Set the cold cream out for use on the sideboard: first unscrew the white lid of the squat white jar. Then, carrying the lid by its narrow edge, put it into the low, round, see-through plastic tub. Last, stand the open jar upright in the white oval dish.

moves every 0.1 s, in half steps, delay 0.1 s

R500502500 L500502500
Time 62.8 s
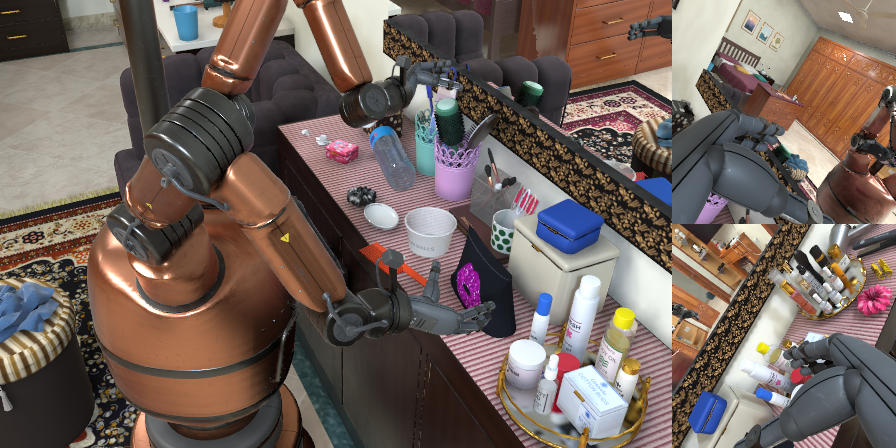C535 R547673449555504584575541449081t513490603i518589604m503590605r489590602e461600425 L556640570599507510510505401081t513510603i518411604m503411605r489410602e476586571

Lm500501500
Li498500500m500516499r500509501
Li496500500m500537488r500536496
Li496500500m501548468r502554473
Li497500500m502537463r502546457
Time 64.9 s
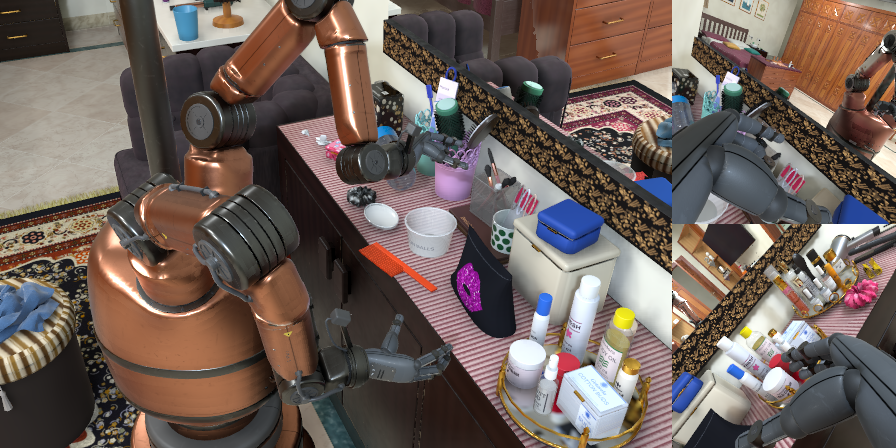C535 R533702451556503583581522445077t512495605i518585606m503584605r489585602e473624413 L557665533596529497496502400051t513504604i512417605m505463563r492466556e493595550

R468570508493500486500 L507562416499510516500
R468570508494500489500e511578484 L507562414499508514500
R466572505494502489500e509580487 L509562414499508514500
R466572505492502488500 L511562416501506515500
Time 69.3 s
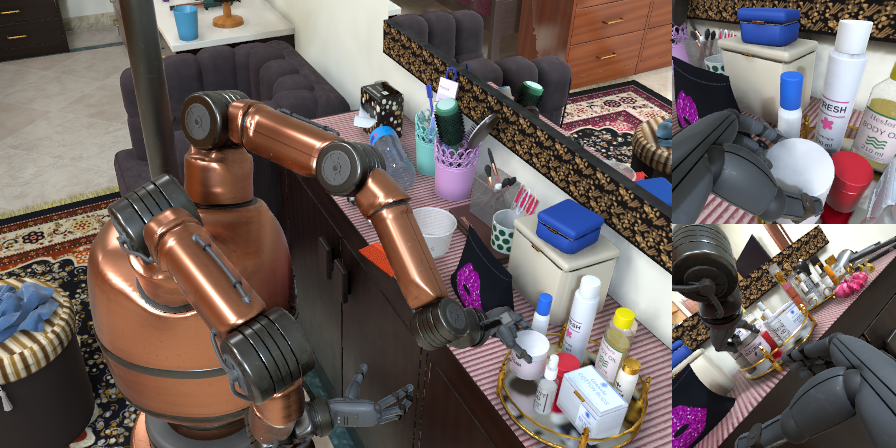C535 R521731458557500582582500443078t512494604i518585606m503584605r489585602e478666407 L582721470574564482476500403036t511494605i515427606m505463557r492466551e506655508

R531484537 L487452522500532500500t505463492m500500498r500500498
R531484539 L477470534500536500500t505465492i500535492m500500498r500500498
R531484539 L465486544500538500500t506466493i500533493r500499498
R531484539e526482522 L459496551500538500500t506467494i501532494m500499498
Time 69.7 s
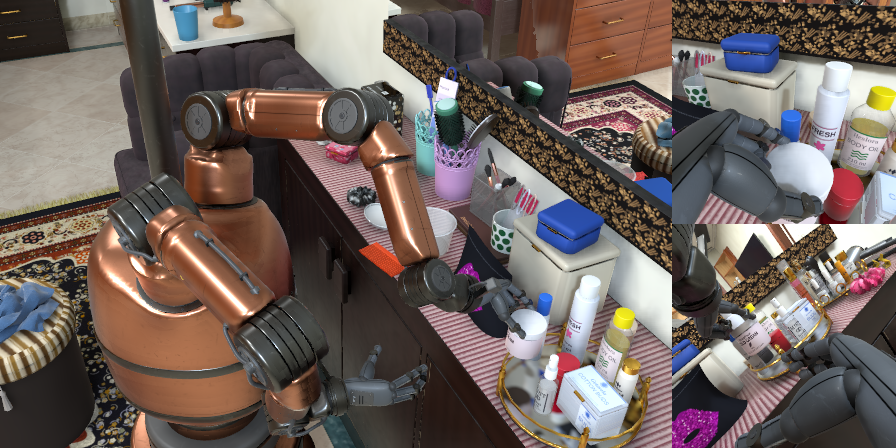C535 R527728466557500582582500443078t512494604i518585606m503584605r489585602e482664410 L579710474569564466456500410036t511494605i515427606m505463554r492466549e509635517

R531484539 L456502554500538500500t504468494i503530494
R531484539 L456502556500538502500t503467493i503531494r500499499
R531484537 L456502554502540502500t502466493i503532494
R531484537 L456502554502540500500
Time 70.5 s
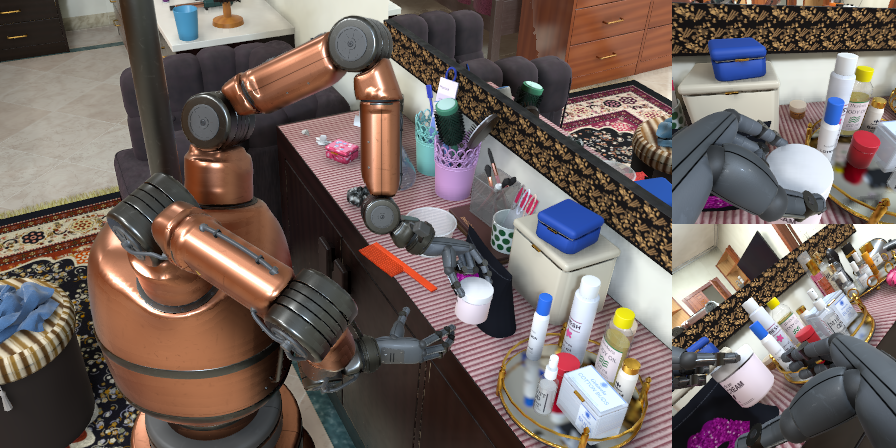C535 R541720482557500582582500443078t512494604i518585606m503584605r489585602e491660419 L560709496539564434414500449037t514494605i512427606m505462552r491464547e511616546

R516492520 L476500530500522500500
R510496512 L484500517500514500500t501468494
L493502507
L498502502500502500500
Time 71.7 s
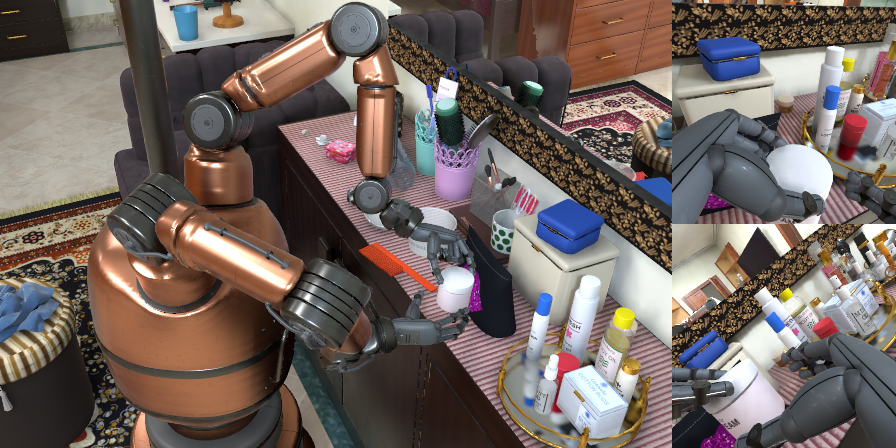C535 R549719492557501582582502443078t512494604i518585606m503584605r489585602e495661425 L554709502527564428406500465037t513494605i511427606m505462552r491464546e511614557

R532508545503500505500t500503500i500496500m500497500r500497500
R527506540t500508502i500497501
R520502531500500502500t500505500i500498500m500495500r500496500e515494526
R514502521500500502500t500511500i500490499m500488500r500488500e512490521
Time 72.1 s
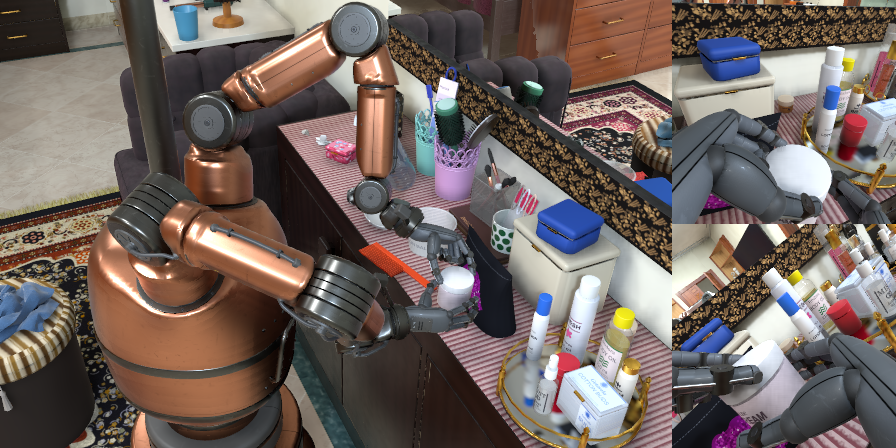C535 R555720501557501582582506443072t513498605i518582606m503582605r490582602e500663431 L554709502527564428406500465037t511494605i511427606m505462552r491464546e511614557

R508502512t500507499i500492499m500488500r500488500
Rt500508499m500490500r500489500 Lt503469495i504531495
Rt500502499i500494499r500495500
Rt500512500i500497501r500498500
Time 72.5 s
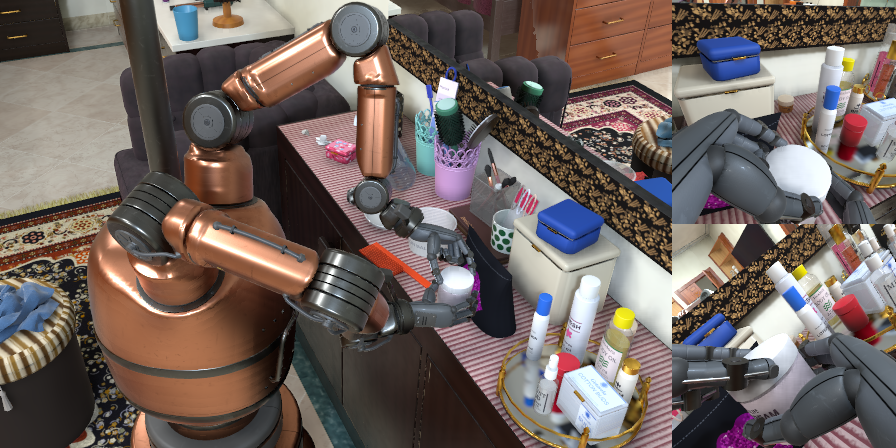C535 R557720503557501582582506443054t513506605i518574605m503571605r489572602e501663434 L554709502527564428406500465037t511494605i512427606m505462552r491464546e511614557

Rt501527497i500489500m500494499r500496500 Lt503467494i503532494
Rt502538491i499484499m500490498r500495499 Lt502474497i502525497
Rt502536491i499483498 Lt501491500i501509500
Rt502537489i499480497m500485497r501494499 Lt500501500i500499500
Rt502534491i500482497m500486497 Lt500503500i500497500
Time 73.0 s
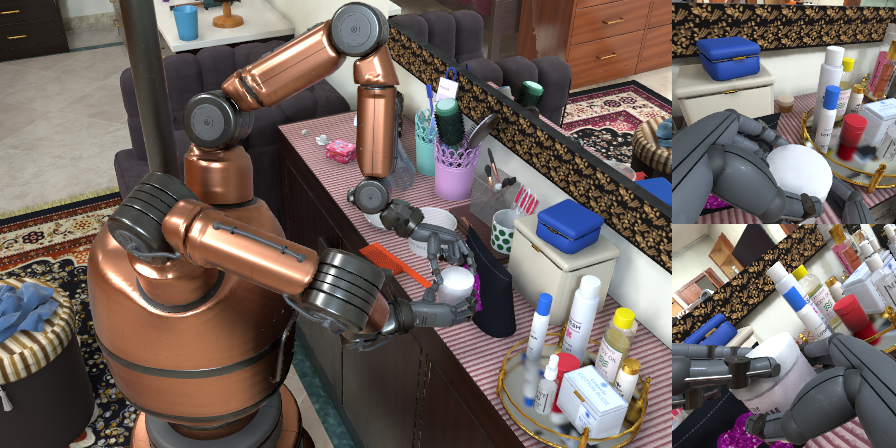C535 R557720503557501582582506443048t513509605i517570606m503570605r489572602e501663434 L554709502527564428406500465038t511495605i513427606m505462552r491464546e511614557

Rt501529493i500485498m501487498 L500500502t500504500i500495500
Rt501524496i500489499m501491499r500495500
Rt500518498i500493500m501492499r500497500 Lt500502500i500499500
Rt499513499i500496500m500494499r500498500 Li500501500
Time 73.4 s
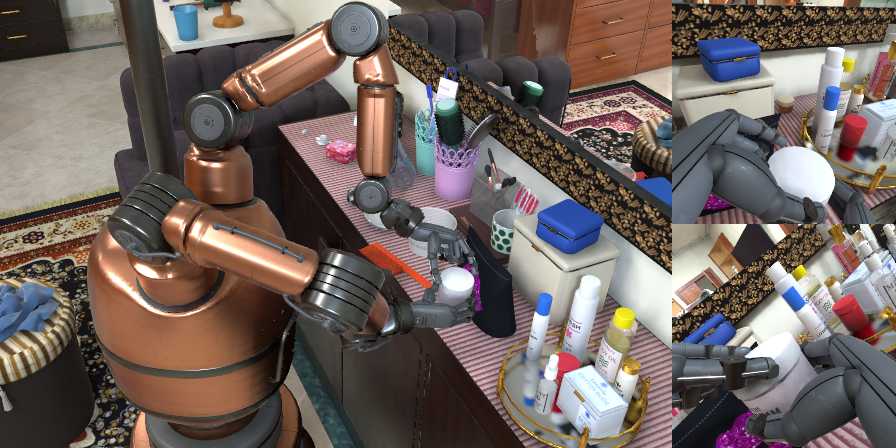C535 R557720503557501582582506443048t513509604i517570605m503570605r490572602e501663434 L555709502527564428406500465045t511499605i513422606m505462552r491464546e511614557

Rt499510499i500497500m500495499 Lt501502500i499500500m500501504r500501504
Rt499510499i500497500 Li500498500m500500505
Rt500514499i500495500m500494499r500497500 Lm500500506r500500505
Rt501523497i500490499m500491499r501496500 Lt501506499i501493499m500500505r501501505
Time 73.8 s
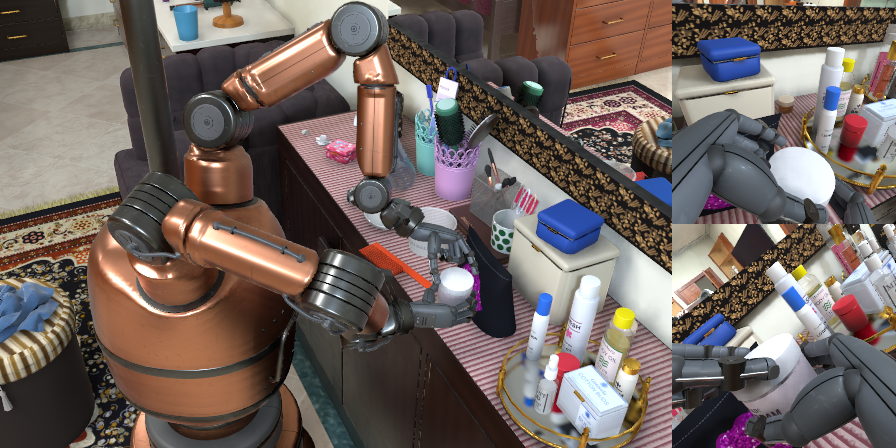C535 R557720503557501582582506443050t513508604i517571605m503570605r489572602e501663434 L555709502527564428406500465046t512501605i512422606m505463555r491465549e511614557

R500500500497500495500t502535492i500483498m500487498r501494500 L500502498507500497500m500500504
R502500498492500490500t503538489i500481497m501486497r501493500 L499502496515500497500i500495499m500501504r500501503
R505500495485500485500t503540488i500480496m501484496 L499502494521500496500t500502500r500501502
R506500493481502482500 L499502494527502495500
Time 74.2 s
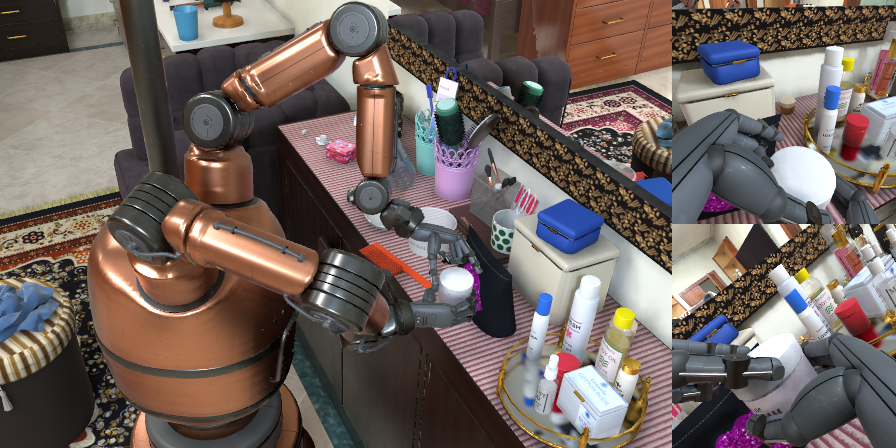C535 R557720503557501582582502443048t513509604i517569605m503569605r490572602e501663435 L555709502527568432406503465055t513506604i513415605m505463561r492466554e510613555

R505500495482502480500 L499502494530502494500
R505500495482500480500t502538488i500480497 L499502494530500494500
R505500495480500480500 L500502492532500494500
R506500493480502480500 L500504492532500494500
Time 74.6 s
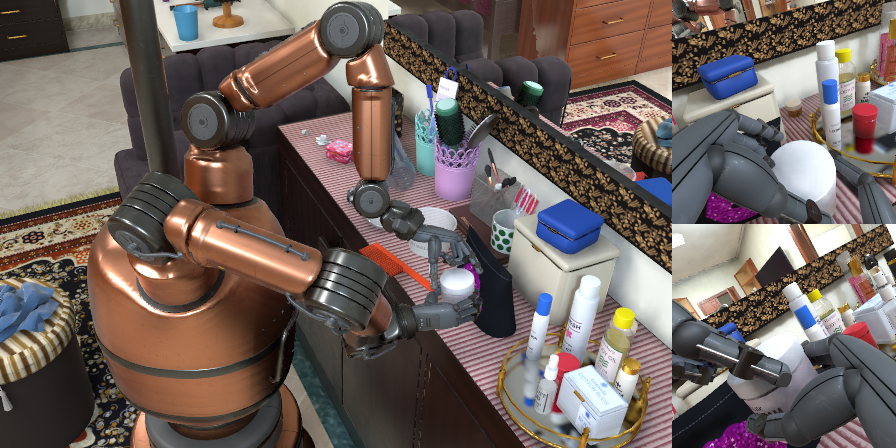C535 R558720502558504581581482444047t513510604i517569605m503569605r490572602e502665437 L555710501530579447406514468055t512507604i513415605m505464562r492466555e507610545

R506500493480502480500 L498504491532500494500
R505500495482500480500 L497504493530500494500
R505500497485500483500 L499502494524500495500
R503500496488500487500 L499504496519504496500
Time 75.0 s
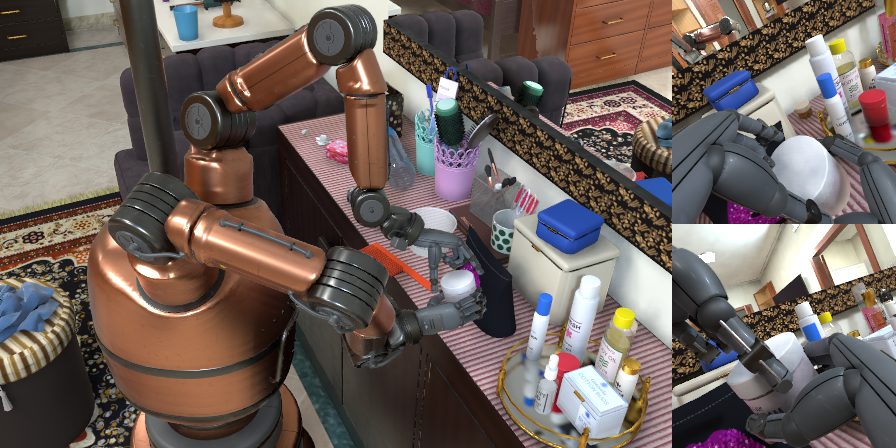C535 R560720500559507580576462447047t513510604i518569605m504569605r490572602e503666439 L555710500534588466407525472055t512507604i513415605m505464562r492466555e502608534

L498504498518520491500
L500502502519542486500
L502502502527568479500
L502502502534588474500
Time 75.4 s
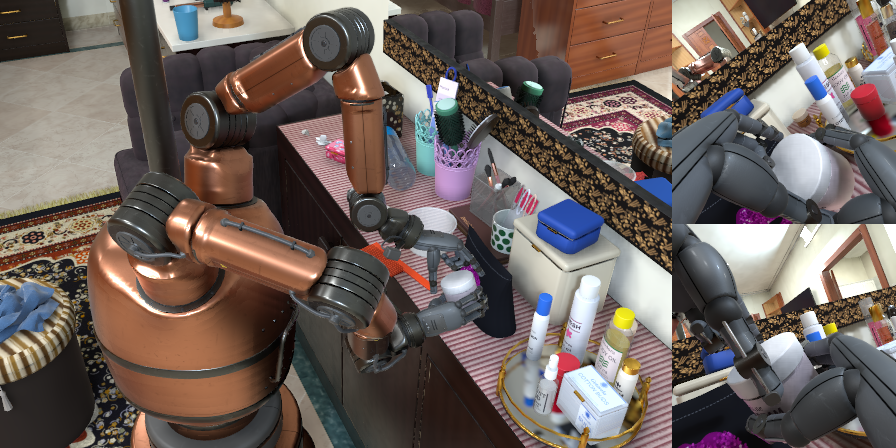C535 R560719500560508580574455450047t513510604i518569605m504569605r490572602e503666439 L555711500535590474406534491055t512507604i513415605m505464562r492466555e502609532

L500502502538598473500
L498502502538600473500
L500502502538598473500
L500502502538596473500
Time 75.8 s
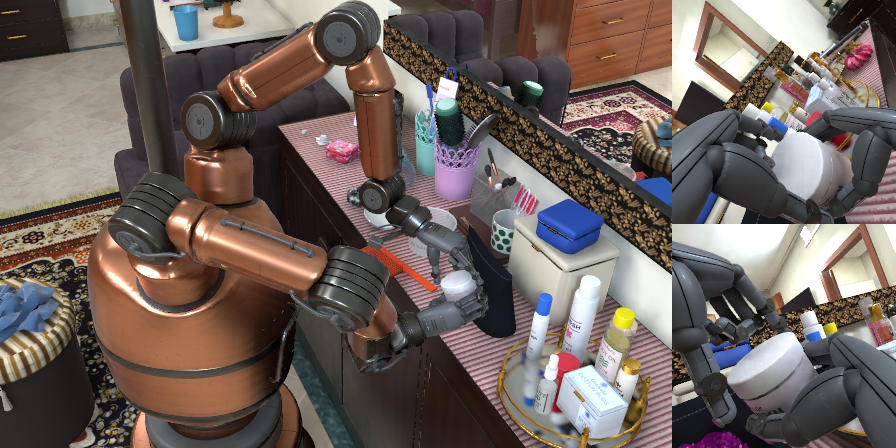C535 R560719500560508580574455449047t513510604i518569605m504569605r490572602e503666439 L555710499535590474433544560055t512507604i513415605m505464562r492466555e506610542

L500502502536594473500
L502502502536590473500e499500496
L500502500538592473500e493500462
L497500495540598473500
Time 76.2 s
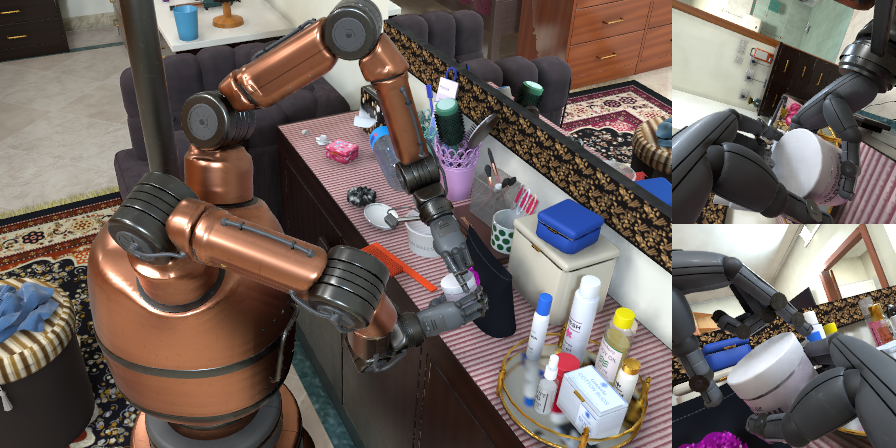C535 R560719500560508580574455449047t513510604i518569605m504569605r490572602e503666439 L555710500536589474498529596055t512507604i513415605m505464562r492466555e508610548

L498502500540598473500
L498504502540598473500
L498502500540600471500
L496502497540600471500t500498500i500501500
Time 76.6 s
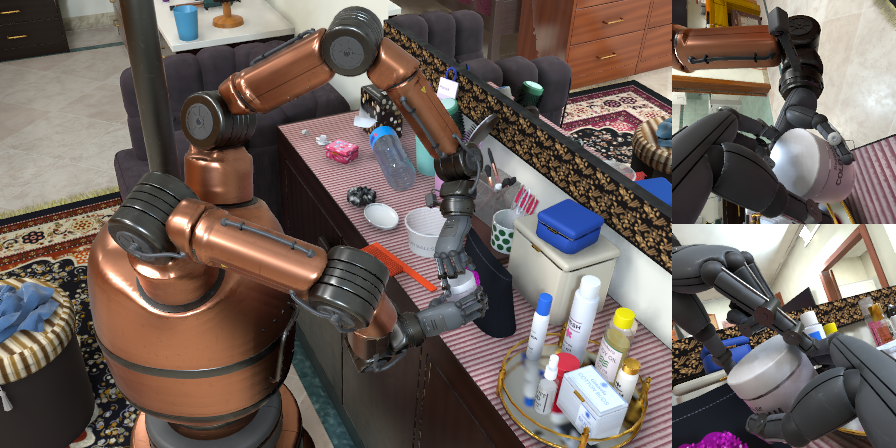C535 R560719500560508580574455449047t513510604i518569605m504569605r490572602e503666439 L555711500536590474566496575055t512507604i513415605m505464562r492466555e507613537

L498502500535584477500t500487500i500513500
L498502500526562483500
L498502500515538489500t500489500i500511500
Lt500499501i500503501m500500499
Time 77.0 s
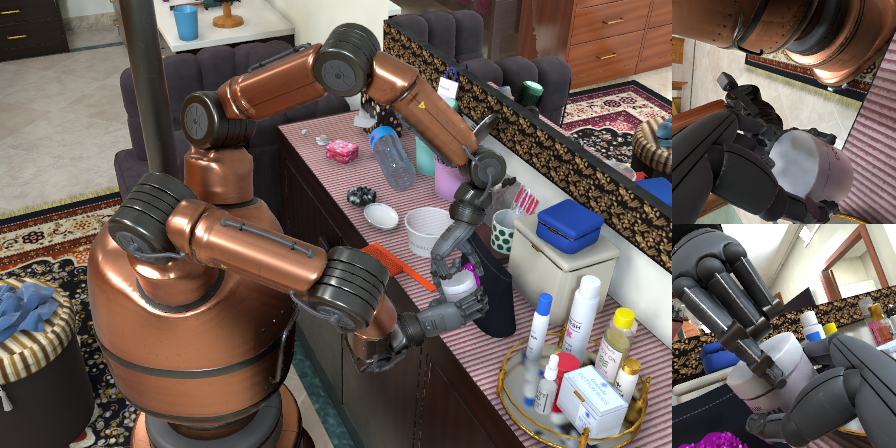C535 R560719500560508580574455449047t513510604i518569605m504569605r490572602e503666439 L555711500535590474593469519042t513498605i512423605m505464562r492466555e504616526

Lt500487501i501516501m500500498r500499498
Lt501473498i503530498m500500497r500500497
Lt502466494i504537494
L500502502500496502500t502467494m500500497r500500498
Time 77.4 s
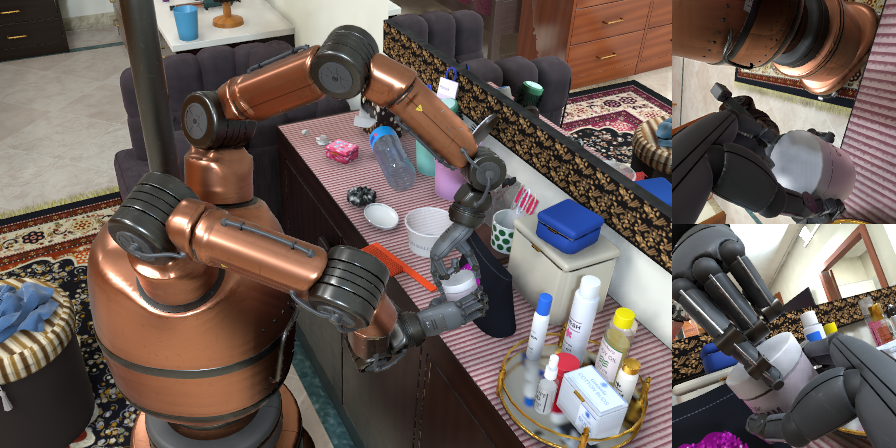C535 R560719500560508580574455449047t513510604i518569605m504569605r490572602e504666439 L555711499535590473594467512037t513494606i511425606m505464561r492466554e504616525

L502502502497490504500t503465492i505538492r500500498
L502502502493482505500m500500497r500500498
L499502504491474506500r500500498
L499502504486464509500m500500497r500500498
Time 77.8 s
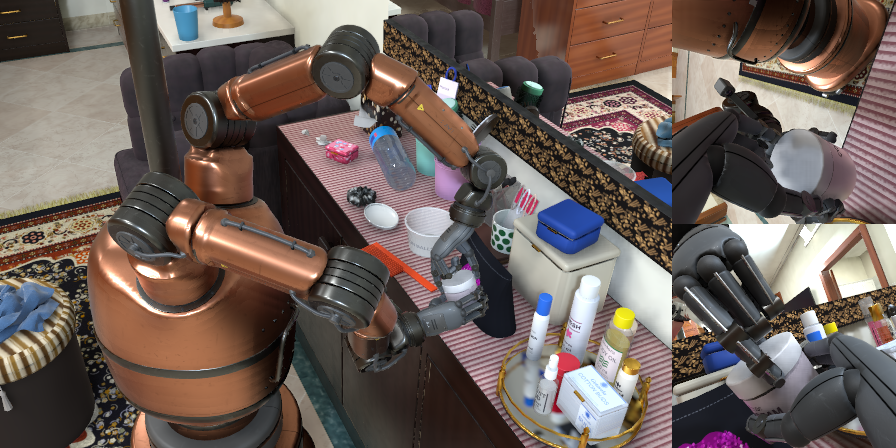C535 R560719500560508580574455449047t513510604i518569605m504569605r490572602e504666439 L555710499535590474593469519035t511492605i514425606m505464558r492466551e504616526

L500502502481454512500
L502502502476440518500t510466493i500538491m500500498r500499498
L502502502471428521500t515467493i499539491m500499498
R500502500 L501502504467416522500t517467493
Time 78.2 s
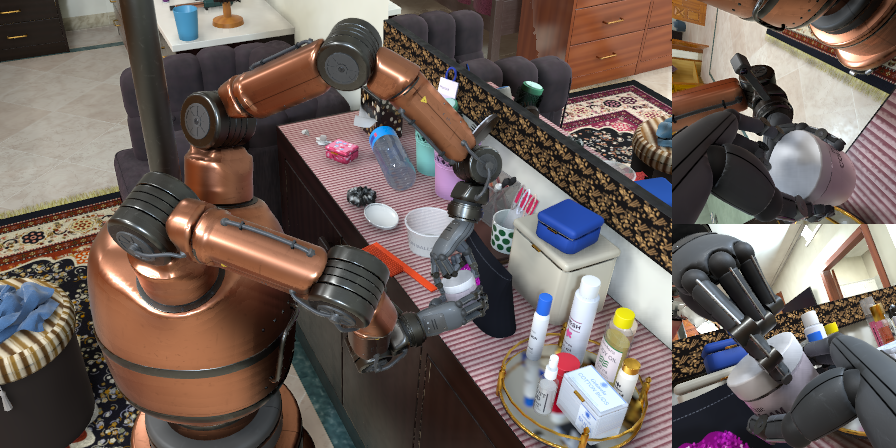C535 R560719500559509580574455450047t512510604i518569605m504569605r490572602e504666439 L554711499535590474585482550034t503491604i517426606m505464555r492466549e506615531

L499502504464408525500e501476555
L497502504461404529500i504537492m500499499r500499499
L495502503461404529500
L495502503461406529500t501465492e496484542
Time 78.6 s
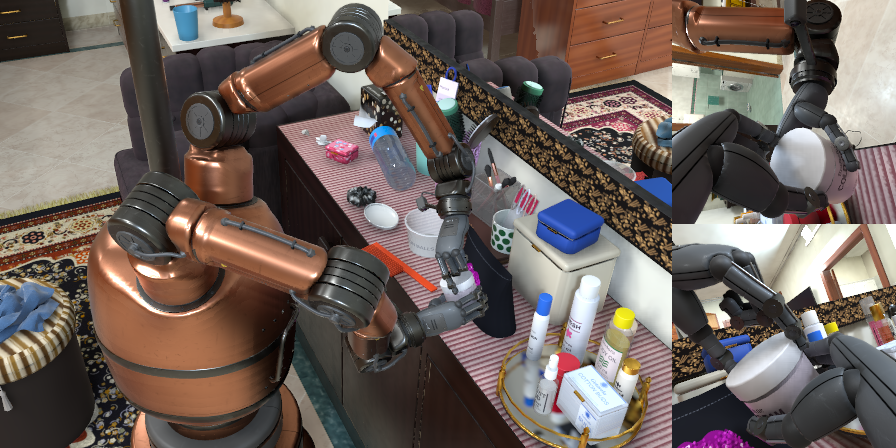C535 R560720500559509580574455450047t512509604i518569605m504569605r490572602e504666439 L555710500535590474538511592036t518493605i510427606m505462553r492465548e507611542

L494502501462406527500
L494502499462404527500t499464492e490488498
L495502497461406529500
L496502497462406527500
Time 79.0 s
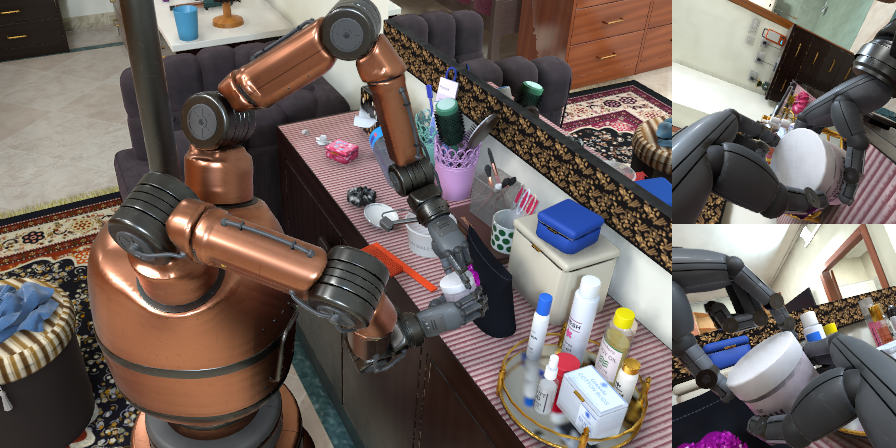C535 R560719500560508580574455450047t512509604i518569605m504569605r490572602e503666439 L555710500535590474468537587036t517493605i510427606m505462553r492464547e507610547

L496500499462404527500
L496500497462404527500
L496500497462404525500e474490446
L498500498462404525500
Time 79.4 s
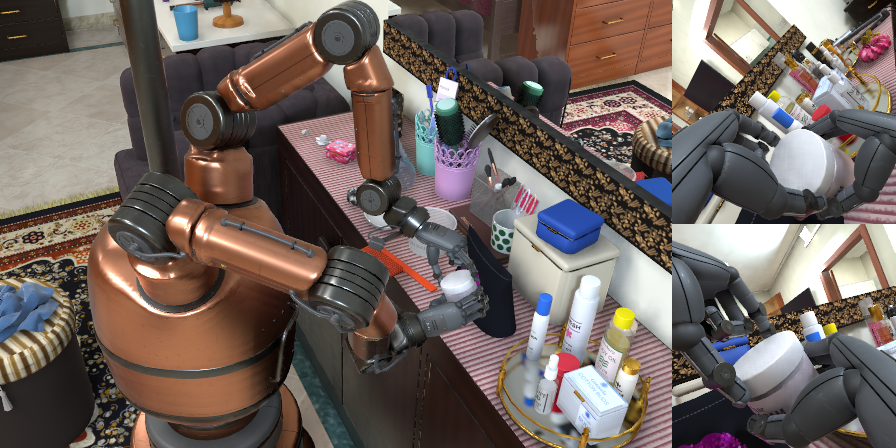C535 R560719500560508580574455449047t512510604i518569605m504569605r490572602e503666439 L555710500534590474416542533037t515494605i510427606m505462553r492464547e504609539

L498500498462404527500t501464492
L498498498460404527500
L498498498460404525500
L498500498462404527500
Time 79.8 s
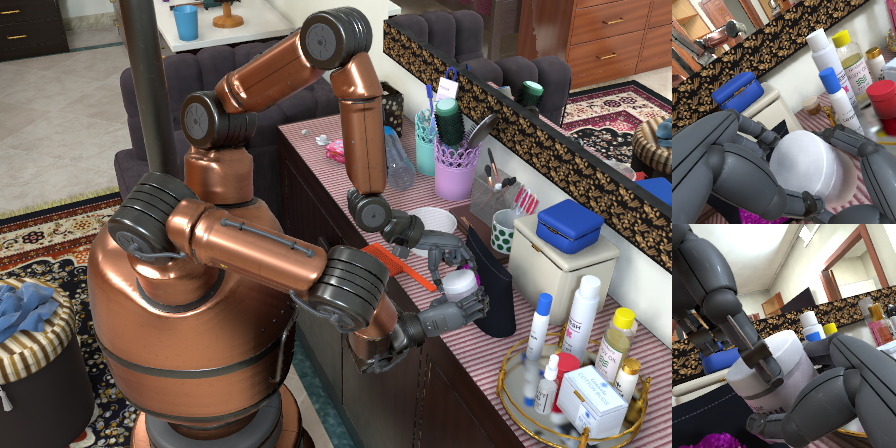C535 R561719500560508580574455449047t513510604i517569605m504569605r490571602e503666439 L555710500535590474411523461037t512494605i510427606m505462553r492464547e500608529

L500500498462406527500
L500500498462406527500
L500500500462404527500
L500500500461404529500
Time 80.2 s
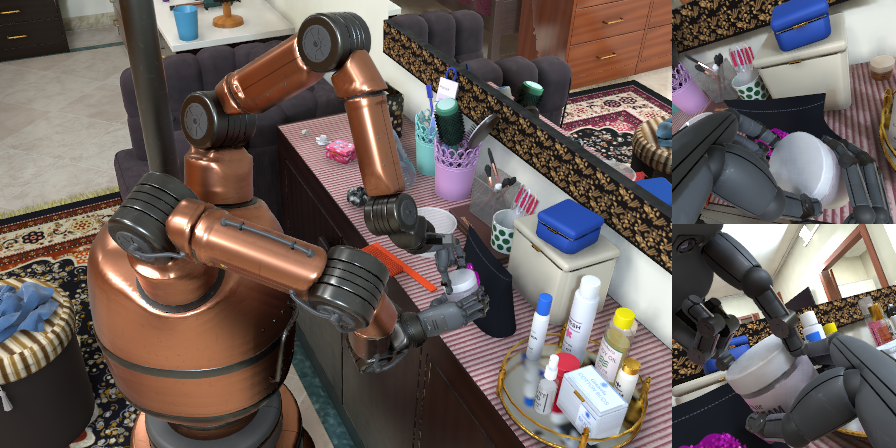C535 R561719500560508580574456449047t514510604i517569605m503569605r490571602e503666439 L555710500536590474456491411037t510494605i510427606m505462553r492464547e500609528

L500500500461406529500
L500502500464414525500
L500502500469426522500t507463492
L498496502476442518500
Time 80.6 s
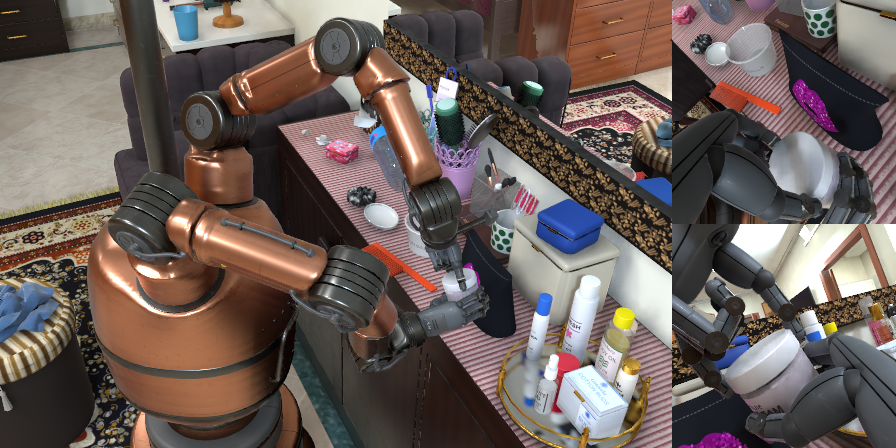C535 R561719500560509580574456449047t514510604i517569605m503569605r490571602e504666439 L554710500535590474523464410037t511494605i510427606m505462553r492464547e507614534

L497490504483456513500
L497490504488472508500
hold
Lt500464493i505534493
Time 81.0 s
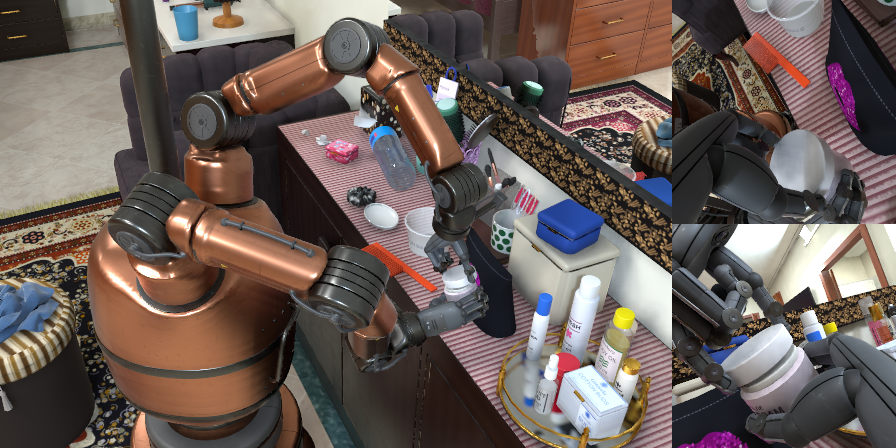C535 R560719500560508580574455449047t514510604i518569605m504569605r490571602e503666439 L554708501536590474555457428037t515494605i510427606m505462553r492464547e509616539

hold
L498502500
Lt500466493i506533493
L498500500t501464492i506535492
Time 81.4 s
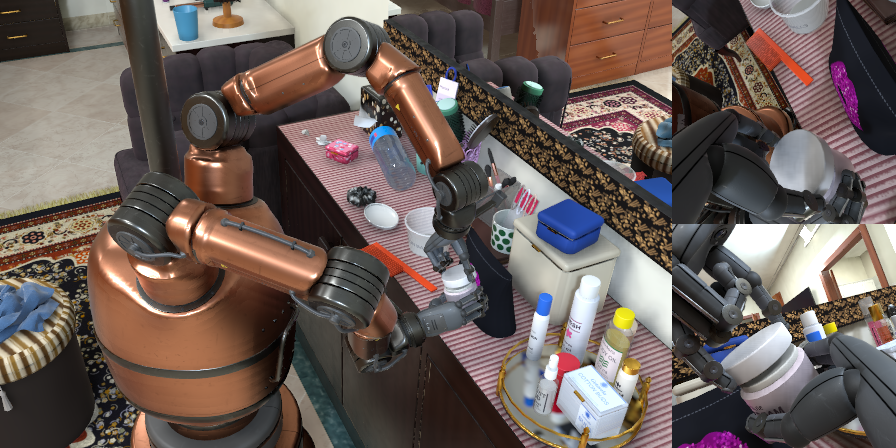C535 R560720500560508580574455449047t514510604i518569605m504569605r490571602e503666439 L554708501535590474555457429037t514494605i510427606m505462553r492464547e509616540

L496494501502506500500
L494488509506512501500
Rt500538489m500484496r500493499 L493484523510522502500
L494486542511528504500
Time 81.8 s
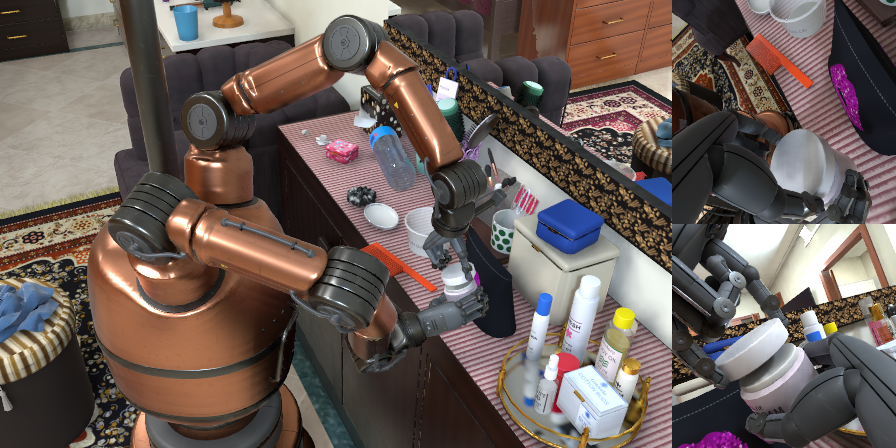C535 R560719500560508580574455449047t514510604i518569605m504569605r490571602e504666439 L553707501534590474552459425037t512494605i514427606m505462553r492464547e509615540

L496496562511532504500
L501506576511534504500
R497500504500498502500 L504510582513536505500
R496500509501492504500 L503512584516534503500
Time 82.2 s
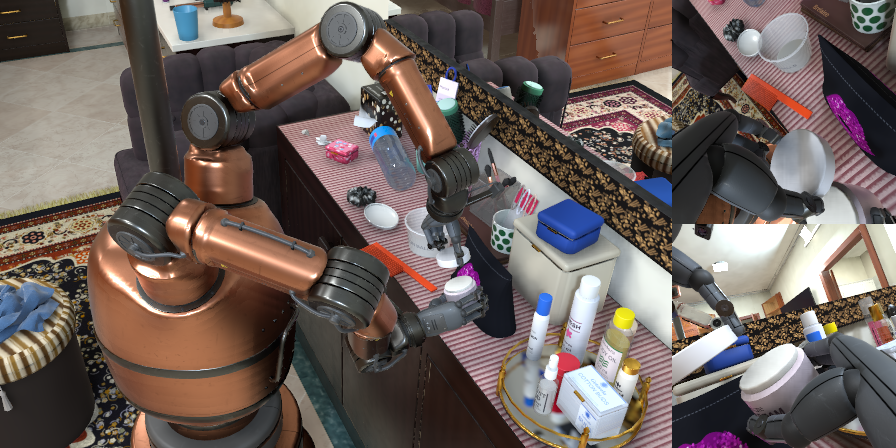C535 R560719500560508580574455449047t512510604i517569605m503569605r489571602e504666439 L552705513525593475535467412037t512494605i514427606m505462553r492464547e508611546

R493502517504486511500 L503514584514534503500t504463492
R489502524505480515500 L501514584513534505500
R486500530505474517500 L503512586513534505500
R487500532505472517500 L503512584514534503500
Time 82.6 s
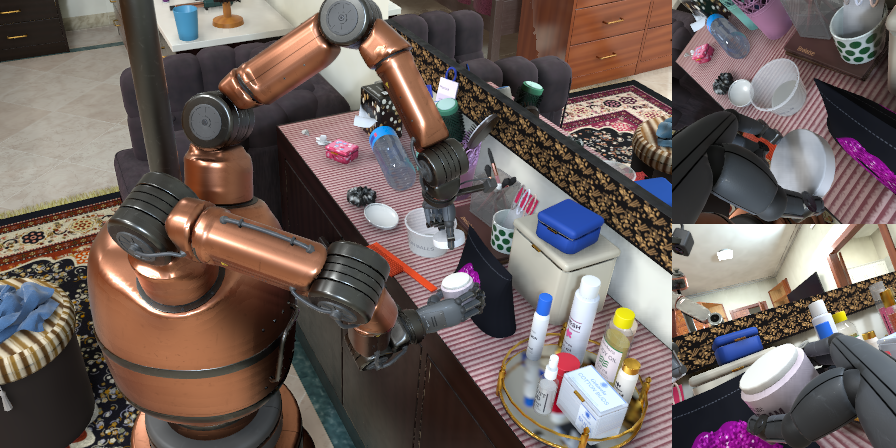C535 R559720504551510585581462456047t512510604i517569605m503569605r489571602e504663439 L553708532516596479511477403037t513494605i514427606m505462553r492464547e507608555

R487502532506472520500 L502514582514534503500
R485502534506472520500 L501514584514534503500e486486530
R485502534506470520500 L501516584513534505500e486488528
R487502534506470520500 L502520580513536505500
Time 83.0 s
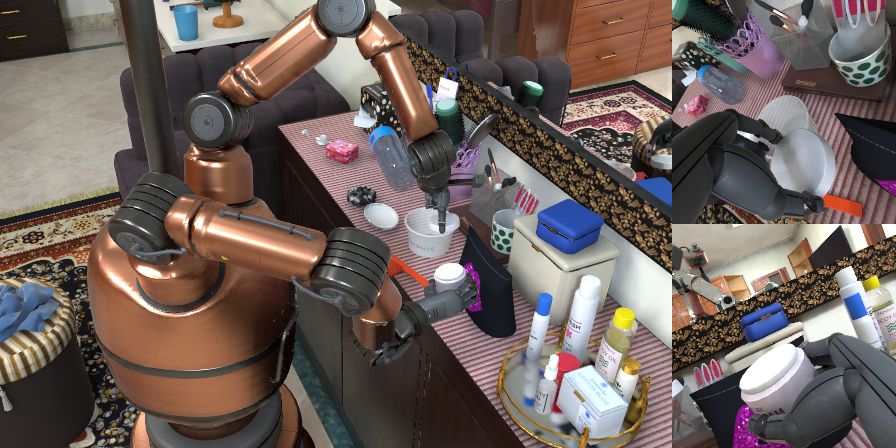C535 R555720511531512594593476473047t512510604i517569605m503569605r489571602e504658440 L553711550509599485486487402037t513494605i514427606m505462553r492464547e505606562

R487502534506472520500 L500526580514534503500t505463492
R487502532507472518500 L501532578514534503500
R490502531505474515500 L499534573511532504500
R491502525503480513500 L499532565511530504500
